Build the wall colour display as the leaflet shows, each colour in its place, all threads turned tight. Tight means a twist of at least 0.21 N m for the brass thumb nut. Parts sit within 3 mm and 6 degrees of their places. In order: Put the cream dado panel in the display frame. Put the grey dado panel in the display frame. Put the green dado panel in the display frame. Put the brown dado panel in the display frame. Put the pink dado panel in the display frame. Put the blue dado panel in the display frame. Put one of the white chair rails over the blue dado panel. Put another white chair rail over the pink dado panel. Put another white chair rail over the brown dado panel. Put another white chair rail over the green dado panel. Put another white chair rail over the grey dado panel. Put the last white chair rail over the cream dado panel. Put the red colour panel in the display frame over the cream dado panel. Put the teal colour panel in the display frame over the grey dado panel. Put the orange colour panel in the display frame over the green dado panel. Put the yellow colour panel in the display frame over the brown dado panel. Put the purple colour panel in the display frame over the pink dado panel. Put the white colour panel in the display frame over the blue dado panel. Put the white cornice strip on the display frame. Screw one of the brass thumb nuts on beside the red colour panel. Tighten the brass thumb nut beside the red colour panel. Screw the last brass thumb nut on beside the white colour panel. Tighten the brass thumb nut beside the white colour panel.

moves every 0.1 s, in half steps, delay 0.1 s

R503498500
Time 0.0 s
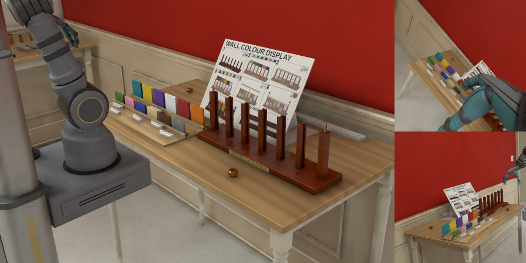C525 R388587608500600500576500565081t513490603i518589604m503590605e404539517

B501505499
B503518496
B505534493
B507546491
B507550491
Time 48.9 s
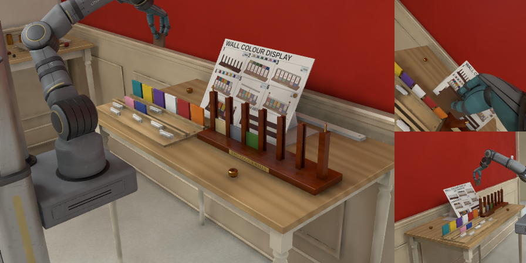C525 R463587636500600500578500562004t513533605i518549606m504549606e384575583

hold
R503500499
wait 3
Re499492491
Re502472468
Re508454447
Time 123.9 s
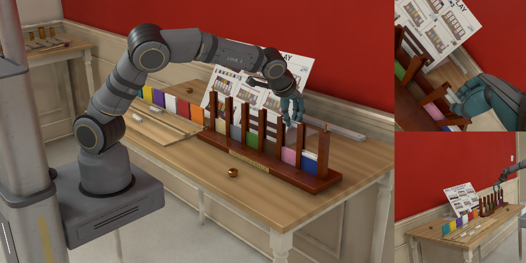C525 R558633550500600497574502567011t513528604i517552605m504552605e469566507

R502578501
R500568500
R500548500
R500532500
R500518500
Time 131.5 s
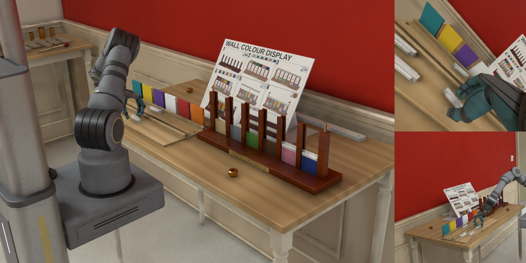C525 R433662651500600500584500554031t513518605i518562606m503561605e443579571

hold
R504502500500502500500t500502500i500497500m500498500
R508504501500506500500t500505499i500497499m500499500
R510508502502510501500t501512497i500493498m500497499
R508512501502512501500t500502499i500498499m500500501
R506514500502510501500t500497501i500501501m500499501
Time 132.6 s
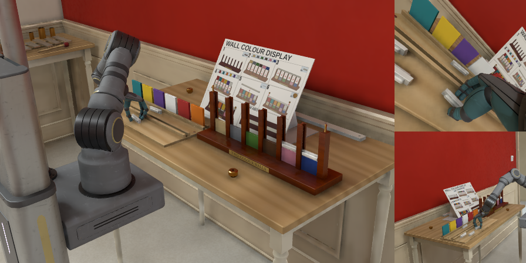C525 R435665651500600500588500548026t513520605i518558606m503559606e443582573

Rt500505500i500494500m500494500
hold
Rt500505500i500494500m500494500
Rt500504500i500493500m500494500
Rt500505500i500494500m500494500
Rt500501499i500498499m500499499
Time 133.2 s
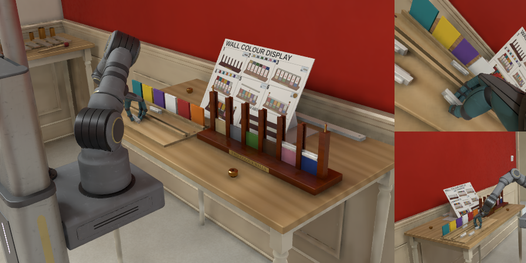C525 R435665651500600500588500548014t513524605i518551606m503552606e443582573

Rt501510497i500494497m500498498
Rt502519493i499489495m500495497
Rt502524491i499486494m500493497
R503496499i499486494
R503486497i500485494m501493497
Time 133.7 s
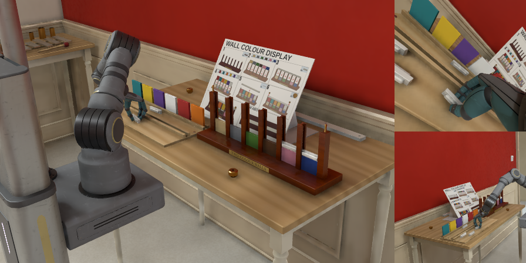C525 R435665651500600500588500548012t513526604i517550605m503551605e443582573

R507474494e510490491
R523452485498500499500
R543434474
R571416457498498499500
R591408443498496499500
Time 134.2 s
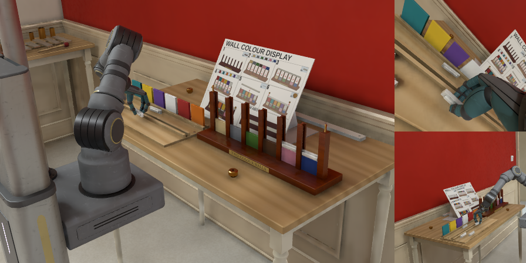C525 R441655647500600500588500548012t513526604i519549605m504551605e447575566

R607404435499496497500
R614406433497496497500
R620410431496496499500
R622414430494496498500
R626420427494496498500t504523491
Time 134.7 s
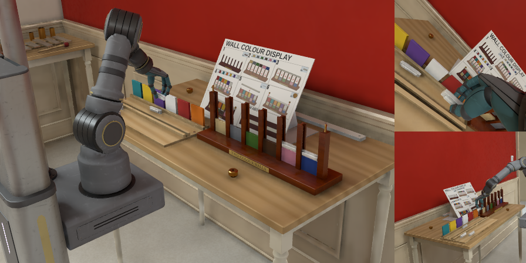C525 R463637634502600498586499551012t513526604i519549605m504551605e449562549

R626424427495496496500
R628430426497494497500
R630436422497494497500
R629444418497494497500
R629452413495496496500
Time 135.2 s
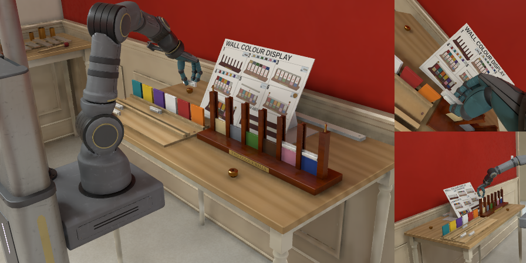C525 R490621618504600496584499554012t513526604i520550605m504551605e444555533

R629464407495496496500
R629474402494494498500
R625484395
R623492389497494497500
R616502385497496497500
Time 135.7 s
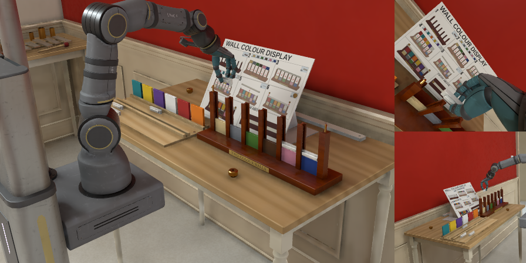C525 R518615597506600493582499557012t513526604i520550605m504551605e443554527

R613510383497496497500e535504477
R605520382497496497500e543508472
R596526387497496497500e547510469
R577530403t505523491i497486494e541512473
R559532427e536510480
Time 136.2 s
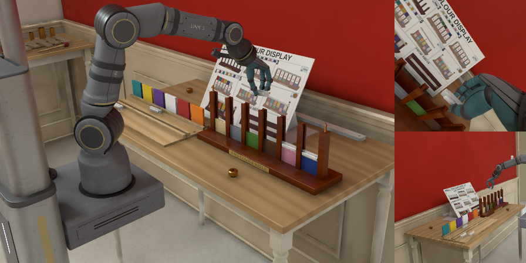C525 R541618572508599492580499560012t513526604i519550605m504551605e450556522

R535532454
R518530477
R506520491
Rt501522491
R500502500
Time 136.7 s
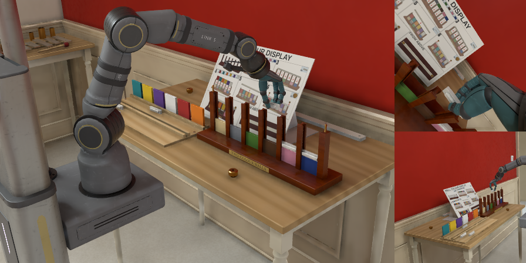C525 R547624564508599491580499560011t517527604i516551605m504549605e455557519

hold
Rt499522491
hold
hold
hold
hold
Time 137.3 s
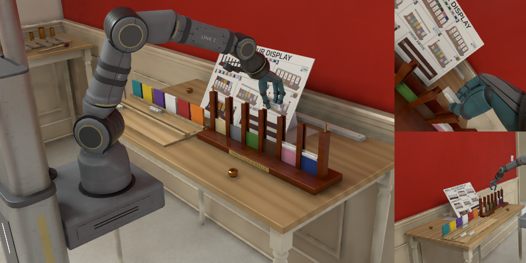C525 R547624564508599491580499560011t515527604i516551605m504550605e455557519

R501500503
hold
Rt499522491
hold
R501500498
R501500498499498502500
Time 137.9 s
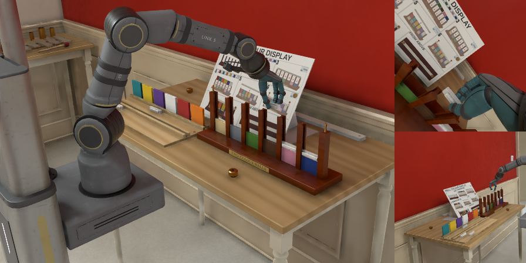C525 R547624565508599491580499560011t514527604i516551605m504550605e455557519

R501498498499494502500
R502498501500490506500
R503500499501486509500
R504504500502480512500
R505504498501476513500
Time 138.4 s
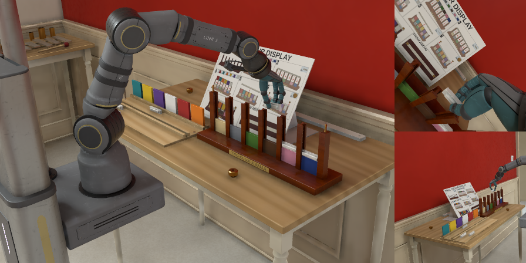C525 R547624564505599491576502565011t514527604i516551605m504550605e458558517

R504506500501478513500
R502506501500484511500
R502504501502490507500
R500502500t500521491
hold
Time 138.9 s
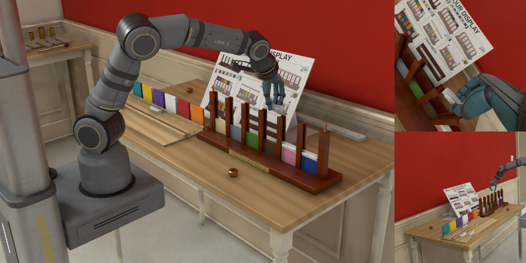C525 R547625564499600492567507574011t514527604i516551605m504551605e463561515

hold
hold
R500502500501504496500
R499506502504508495500
R499510502504508495500
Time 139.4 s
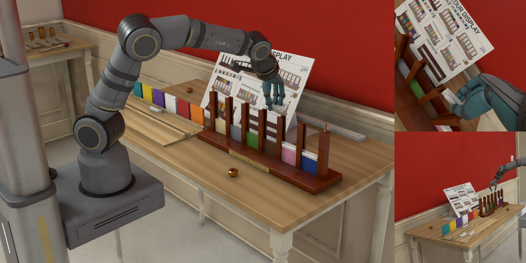C525 R547626564499600493567506574011t512527604i516551605m504551605e463561515

R499514502
R499512502
R499508504
R499504504501500503500
R500504500508500507500
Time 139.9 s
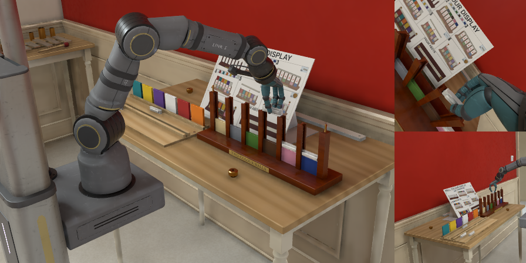C525 R547628565501600494569504572011t512527604i516550605m504551605e462560515

R503508499513500511500
R504510495515500512500
R502500501500500500500
hold
hold
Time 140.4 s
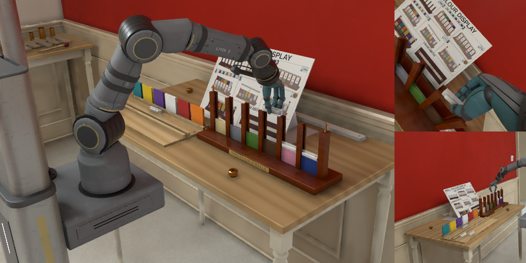C525 R547628565496600499569503572011t512527604i516550605m504551605e463561514

hold
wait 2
R500500500
R500494500
R500490500
R500484500
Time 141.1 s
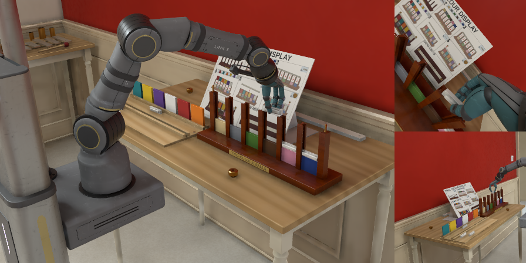C525 R547628565497600498569503572011t512527604i516550605m504551605e463561514

R500484500
Rt503521492m499492497
hold
hold
hold
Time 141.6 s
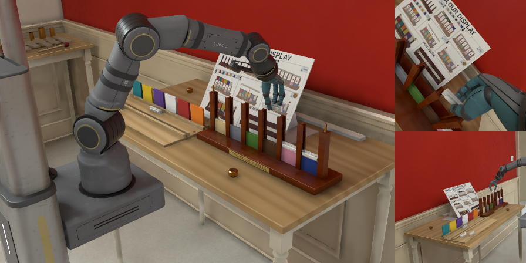C525 R547625565498600498569503572011t512527604i516551605m503551605e462561514

R503502499502502501500
R504506495507504505500
R504510495509504506500
R501512496
R500512500
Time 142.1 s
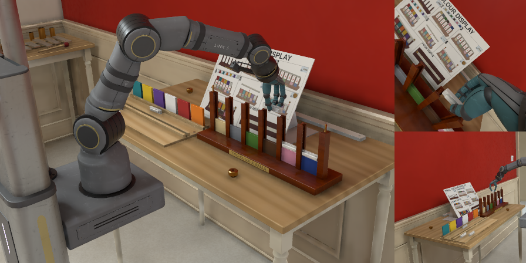C525 R547627564495600502570502571011t512527604i516550605m502551605e463561513

R499510504
R499506504502500501500
R499504502507500505500
R501506498513500510500
R503508497515500512500
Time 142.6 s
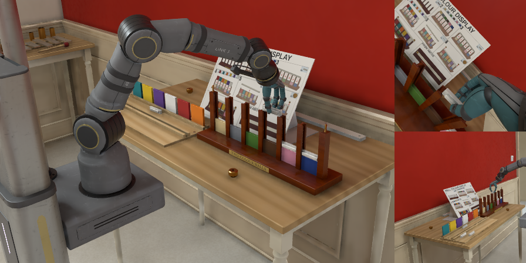C525 R547628565494600503571502571011t513527604i516550605m502550605e464561513

R504510495512500509500
R503506499507500505500
R503504499
hold
hold
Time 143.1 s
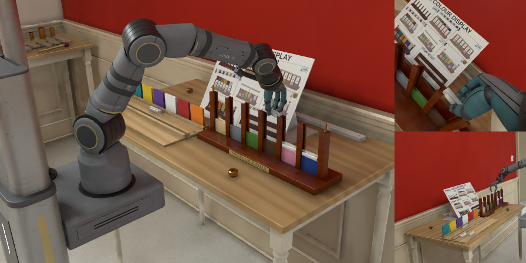C525 R547630564489599511571500571011t513526604i516551605m502550605e466563510

hold
R502492501t500522492m501494497
R502484501
R502478501
R499480502
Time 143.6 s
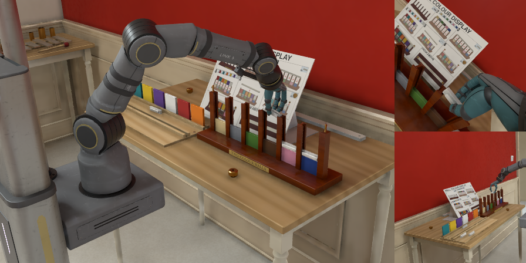C525 R547629564489599511571500571011t513526604i516550605m503550605e466563510

R500486500
hold
hold
hold
hold
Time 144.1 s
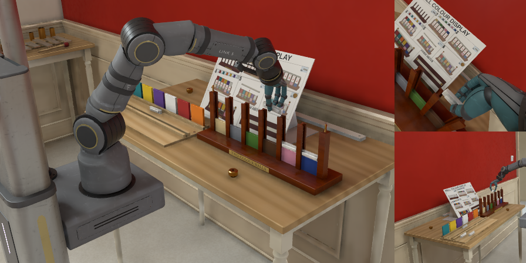C525 R547626564489599511571500571011t512527604i516550605m503551605e465563511

R499498502496502499500
R499496502493502497500
R499496504484506492500
R499494504480508486500
R499496504478508485500
R497496503480508486500
